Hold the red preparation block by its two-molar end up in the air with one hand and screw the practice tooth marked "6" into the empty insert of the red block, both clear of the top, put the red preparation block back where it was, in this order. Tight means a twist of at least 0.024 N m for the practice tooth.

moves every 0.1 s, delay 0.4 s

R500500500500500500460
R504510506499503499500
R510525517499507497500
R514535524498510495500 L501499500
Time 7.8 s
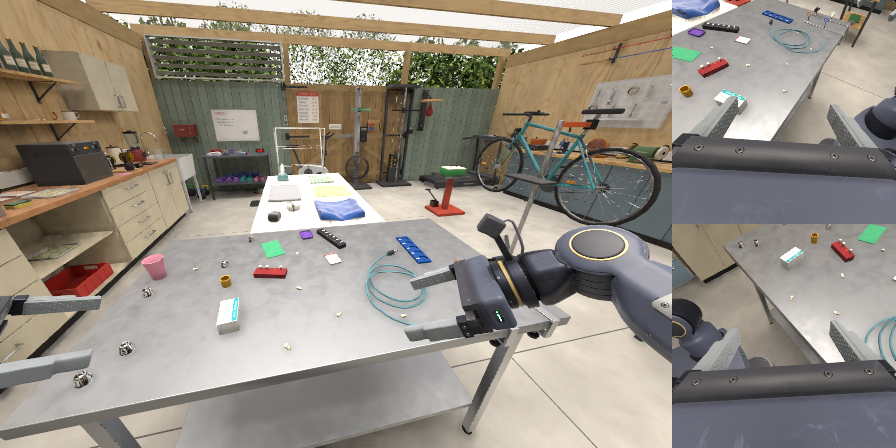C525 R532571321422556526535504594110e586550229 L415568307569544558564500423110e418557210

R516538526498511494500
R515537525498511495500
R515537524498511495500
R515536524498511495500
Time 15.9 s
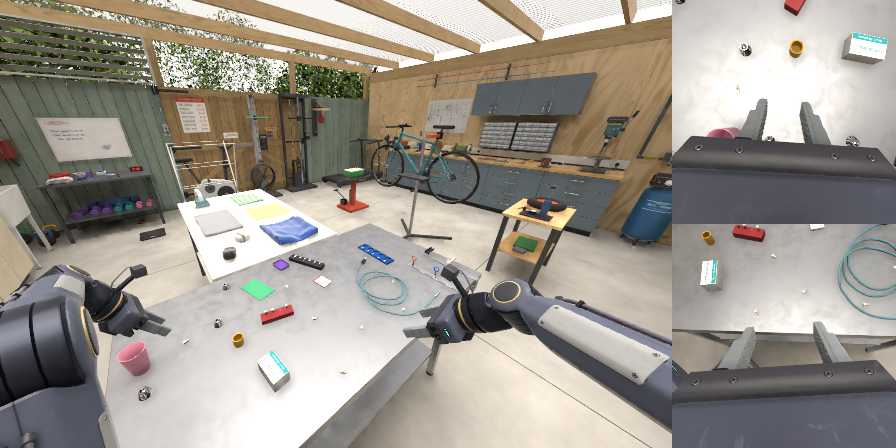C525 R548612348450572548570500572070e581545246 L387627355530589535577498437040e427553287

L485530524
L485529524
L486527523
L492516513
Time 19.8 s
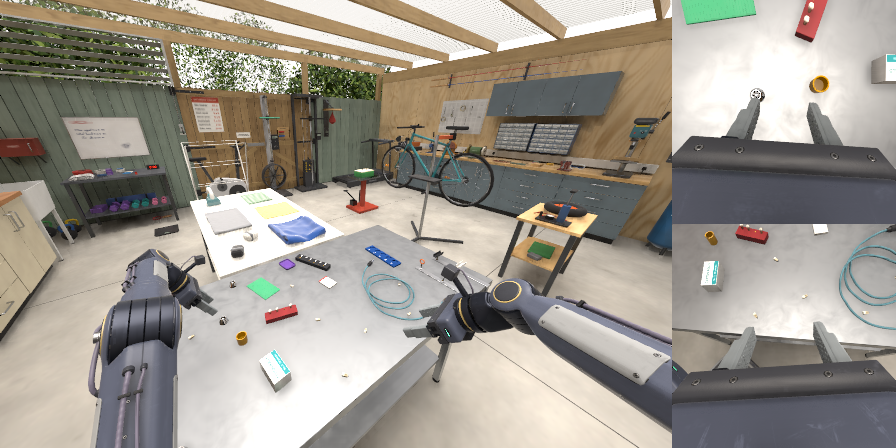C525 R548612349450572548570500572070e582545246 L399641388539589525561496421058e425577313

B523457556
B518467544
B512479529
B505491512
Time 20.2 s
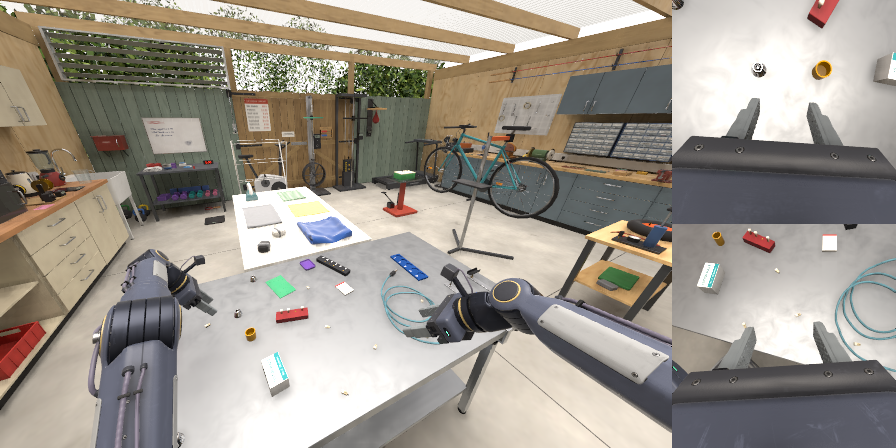C526 R548612348450572548570501572070e581545246 L398641388539589525561496421058e423577312

hold
hold
hold
hold
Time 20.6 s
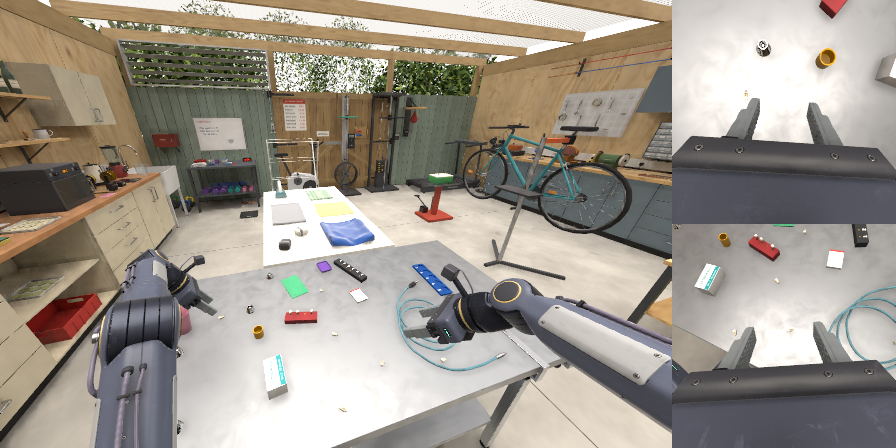C526 R547612348450572548569501572070e580545245 L398641387539589525561496421058e423576312

hold
hold
hold
R489506516501502501500 L519501504501506497500
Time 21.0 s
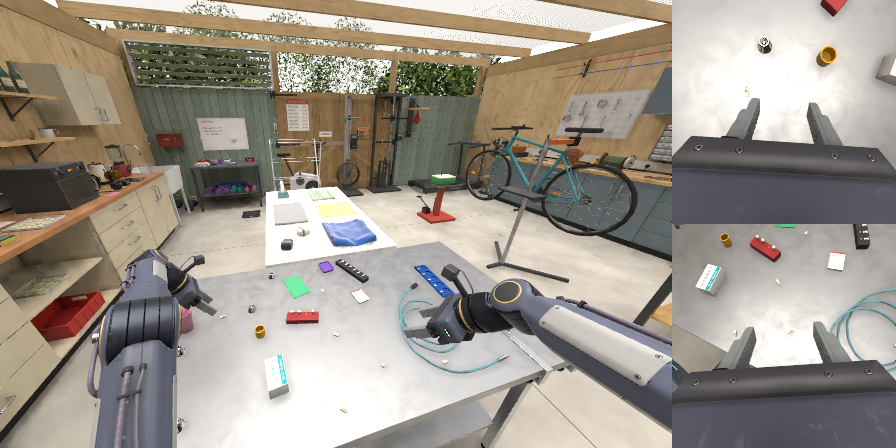C525 R548612348450572548570500572070e582545245 L398641388539589525561496421058e424576312

R478513534502505502500 L538504509503511495500
R475516541503506502500 L544506513503513494500
R475514539503506502500 L544504511503513493500
R473514539503506502500 L545503510504513493500
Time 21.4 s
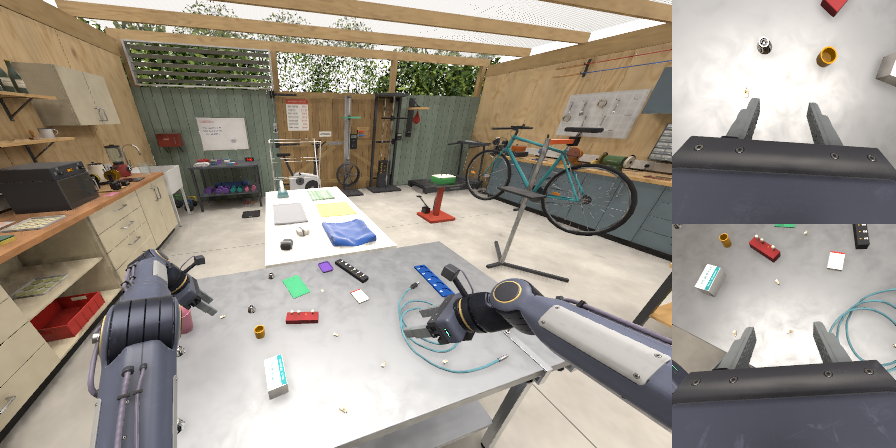C525 R547612349450572549570500571070e581545246 L399641388539588525560496420058e424577312

R474514540504506502500 L544504510504513493500
R475514540504506502500 L543504510503513494500
R474514540503506502500 L544504511503514494500
R474515540503506502500 L545504511504514493500
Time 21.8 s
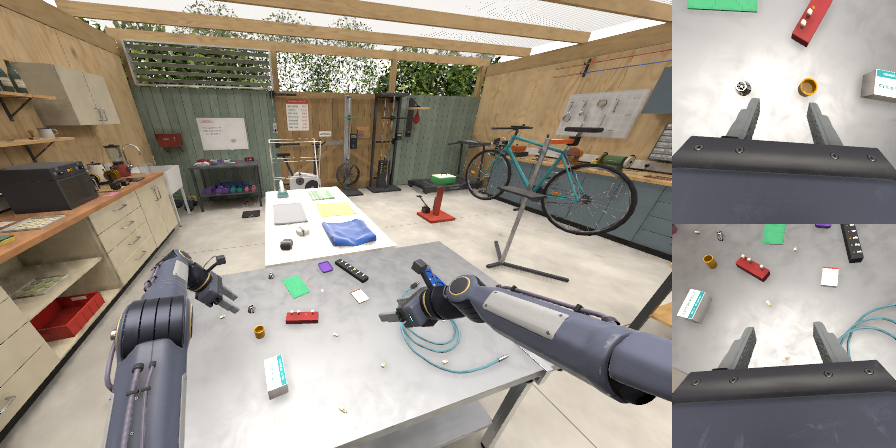C526 R536619366452569555575500566070e578545262 L418644393552583520543495410058e427579315

R475514539504506502500 L542505510503512493500
R475514539504506502500 L540506509503512494500
R475514540503506502500 L538509507503511494500
R474514541503506502500 L529516505502508496500
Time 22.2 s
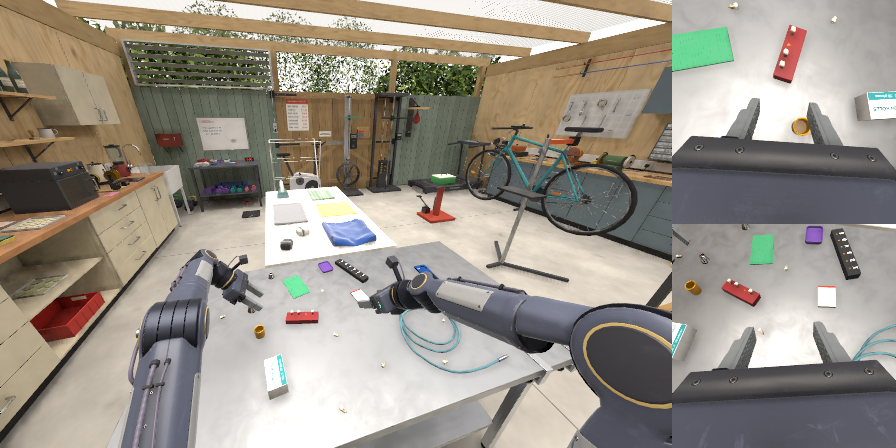C526 R526625382455566560580500560070e572548280 L435646398562578513526496403058e430585319

R474514540504506502500 L518522502501504498500
R474515539503505502500 L511525500
R475516538503504501500 L507524499e506512504
R474519537502503501500 L504515499
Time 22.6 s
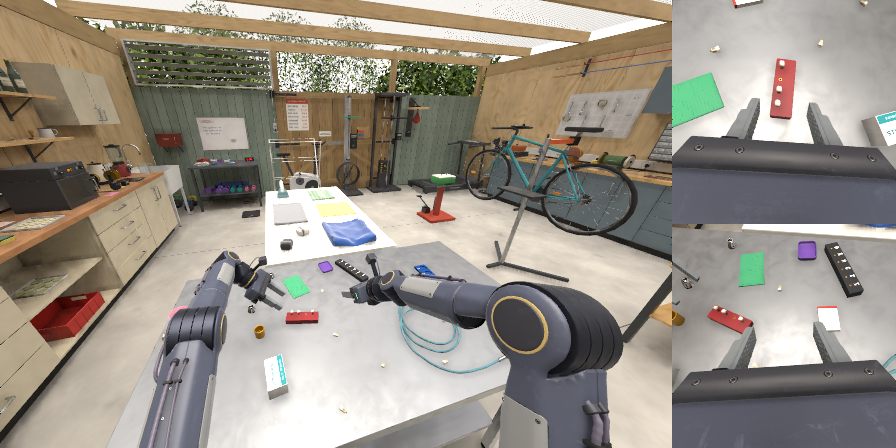C526 R513633401459561567585500552070e562555296 L454650403571570504506499400058e433595325

R473521536
R474522536501501500500 L500499498
R476520532
R485512518
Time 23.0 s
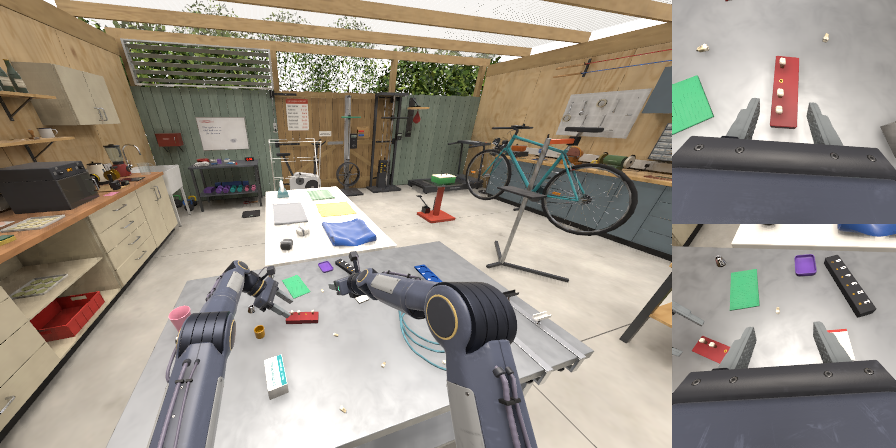C526 R502640418462558572589500546070e549565310 L458660403572570503504500400058e436601327

R495502505
hold
R501498499
hold
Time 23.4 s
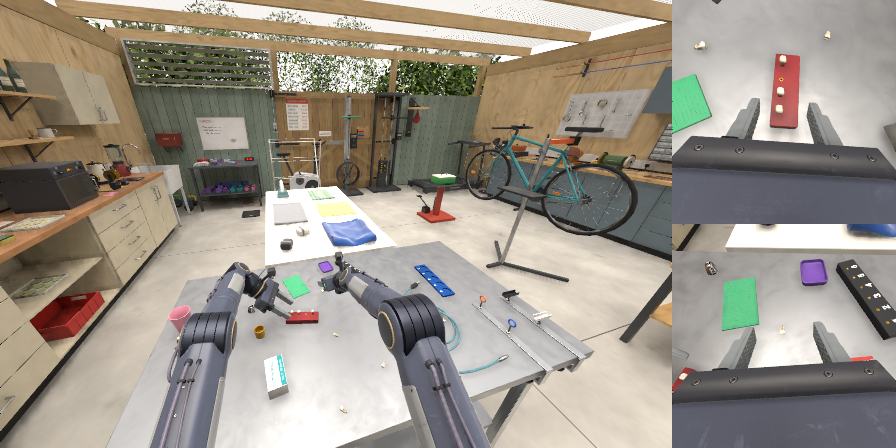C526 R491650432463558573589500546070e533582320 L458661403572570503504500400058e436601327

hold
hold
R502498498
hold
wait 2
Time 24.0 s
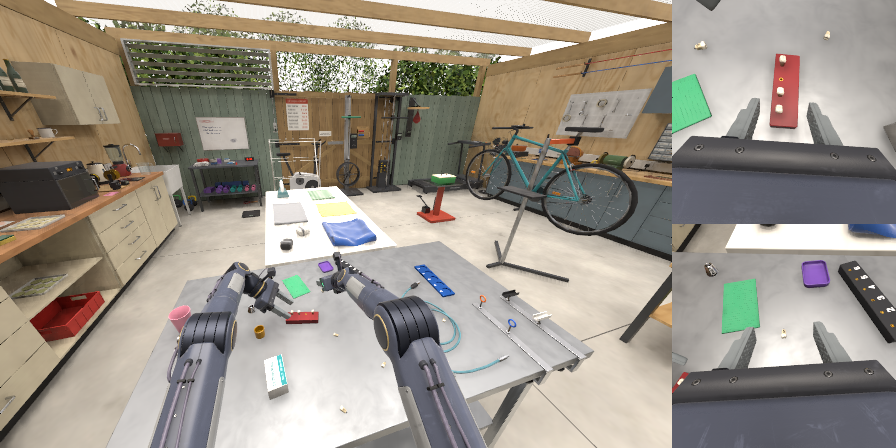C526 R490650433463557573589500545070e532584321 L458661403572570503504500400058e436601327

R499504501500500500460 L504507498
R498508503500500500460 L507514498
R498510504500500500460 L508517498
R497509504 L507516498
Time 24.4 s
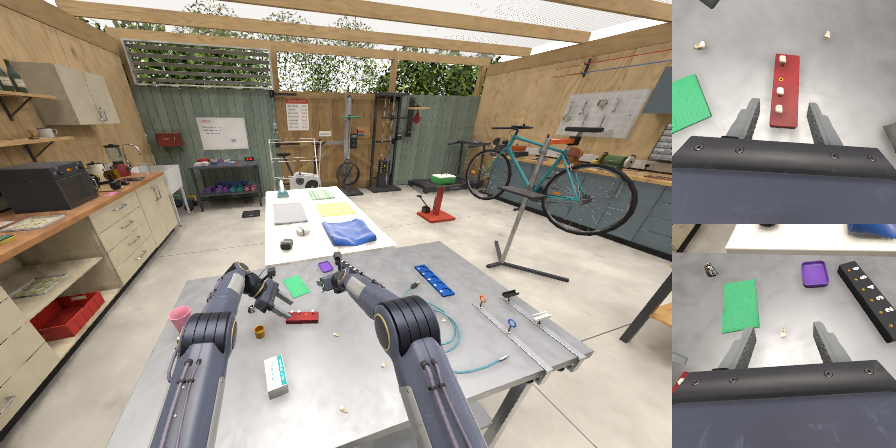C526 R491649433463557573589500545070e532584320 L458661403572570503504500400058e436601327

R497508504501500500468 L505513498
R497509504 L502509498
R497509504500501501500 L500504498
R497510503 L500501498501500500460
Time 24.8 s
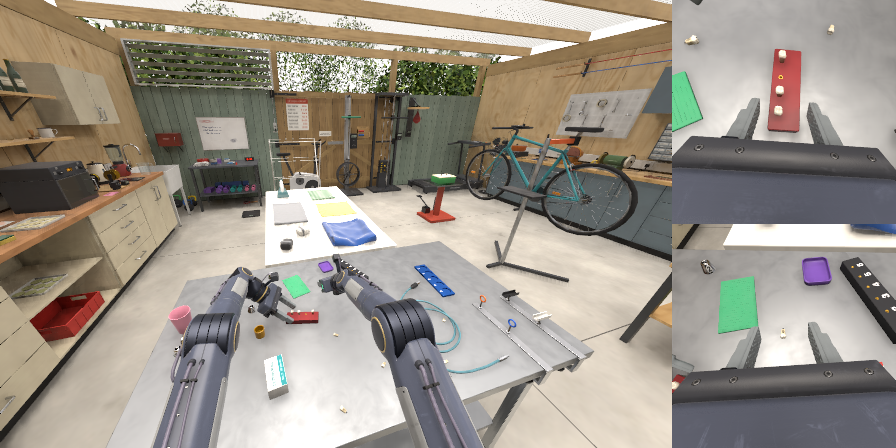C526 R490653435463558573589500545050e531587322 L461667403572570503504500400058e437603328

R498509504 L501499499501500500460
R498509504 L501498499500500500460
R498509504
R498508503 L500499498500500500460
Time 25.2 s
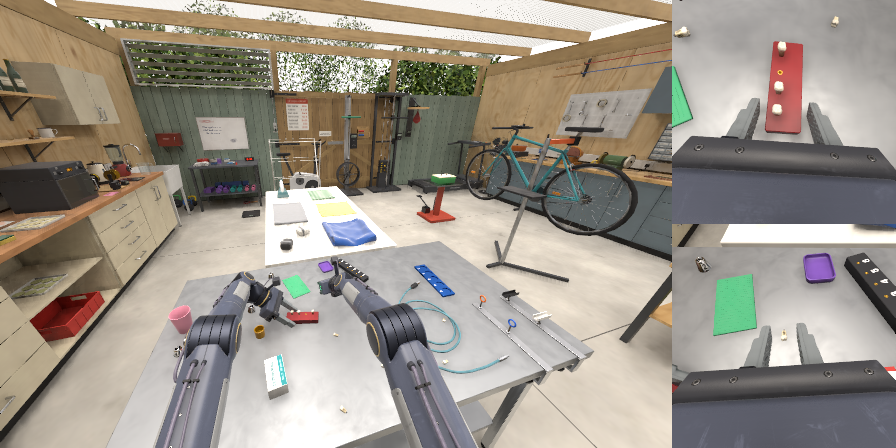C526 R488658437463557573589500545030e529592324 L461671403572570503504500400058e438604329

R499505501 L500499498500499500490
L500499498500499500490
L501499499500500500490
hold
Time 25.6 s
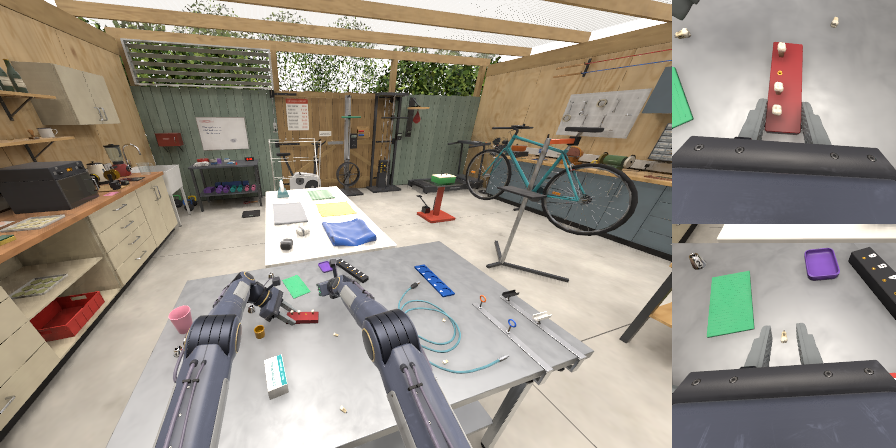C526 R486662439463557573590500545025e527598325 L462671403572570503504500400040e438604329

R500499499
hold
hold
hold
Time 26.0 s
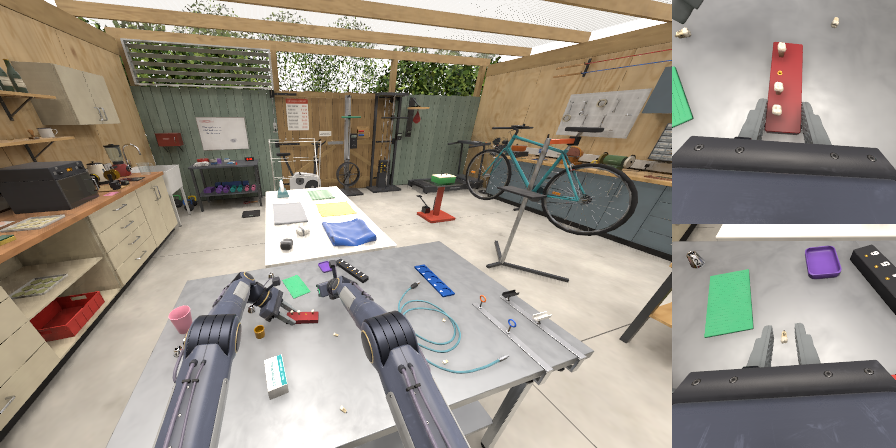C526 R486663440463557573590500545026e527600326 L461671403572570503504500400040e438604329

R500506501
R498513503500501500500
R498516504
R498512503
R500510501
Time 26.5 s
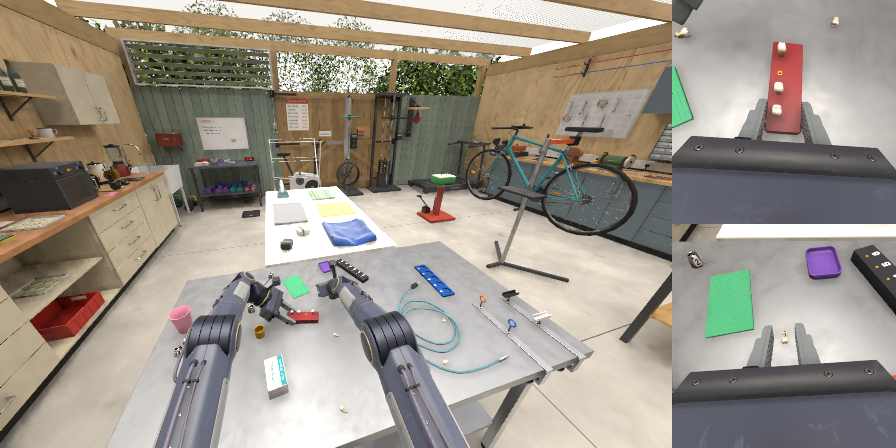C526 R486663440463557573590500545026e527600326 L462671403572570503504500400040e438604329

R500506499
R501503499
R501500499
hold
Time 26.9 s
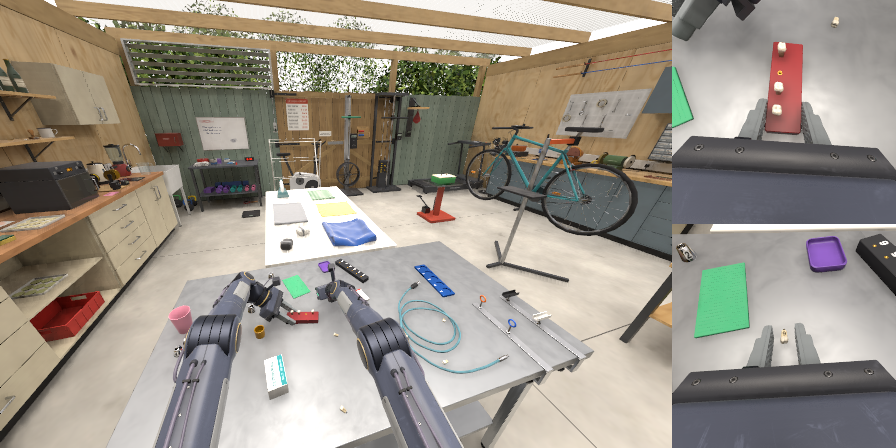C526 R485669442464558573590500544026e525607327 L462671403572570503504500400040e438604329

R501500499500500500497
hold
R501500499500500500497
hold
R501500498500500500497
hold
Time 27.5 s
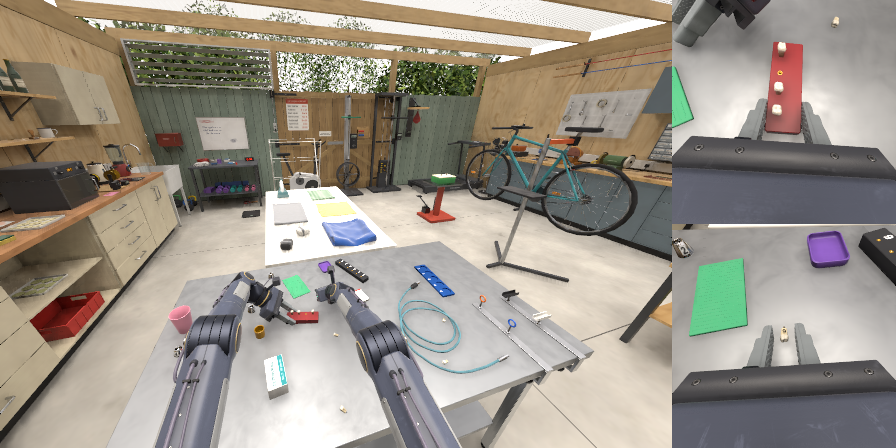C526 R485671442464557574590500544025e525609328 L462671403572570503504500400040e438604329

R500500498500500500497
hold
R501500498500500500497
hold
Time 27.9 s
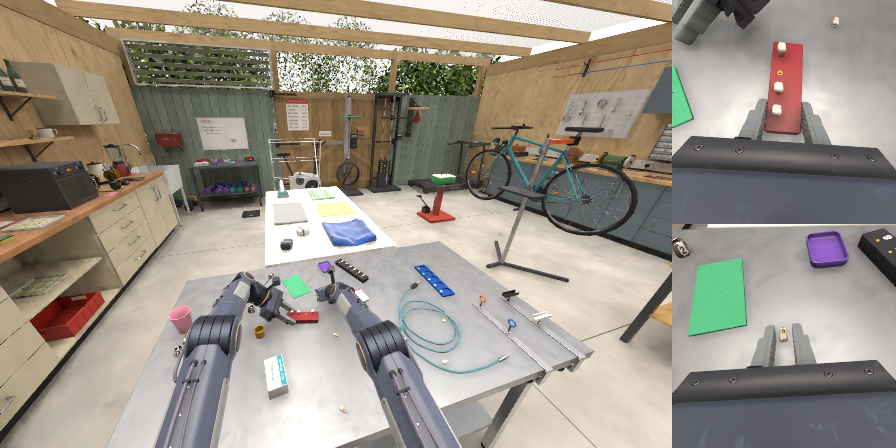C526 R485671442464557574590500544020e525609328 L462671403572570503504500400040e438604329

R501500499500500500497
hold
R501500499500500500497
hold
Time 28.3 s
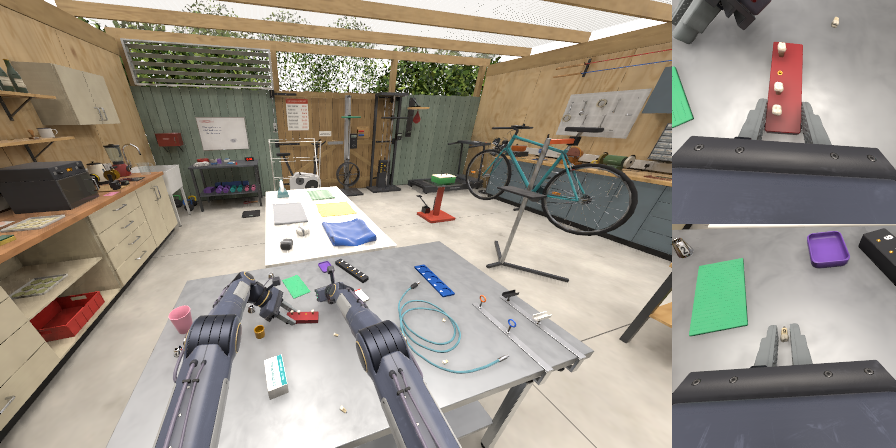C526 R485671442464557574590500544014e525609328 L462671403572570503504500400040e438604329

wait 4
R505483497
R508466495500499499500
R508457493500494496500
R508459491499488492500 L501497498
